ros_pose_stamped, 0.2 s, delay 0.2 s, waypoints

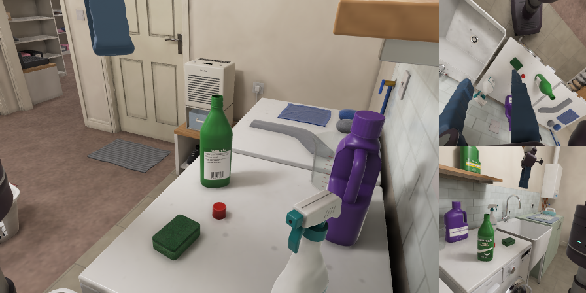R 412 -270 433, 1 1 -100, -4 100 1, 102. Camera 399 -722 500, 34 81 -47, 93 -37 3
pose: {position: {x: 0.4120, y: -0.2697, z: 0.4333}, orientation: {x: -0.021, y: 1.000, z: 0.005, w: 0.005}}
gripper: {position: 0.1018}

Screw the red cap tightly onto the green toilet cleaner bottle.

pose: {position: {x: 0.4607, y: -0.2477, z: 0.3597}, orientation: {x: -0.155, y: 0.987, z: 0.020, w: 0.034}}
gripper: {position: 0.0857}
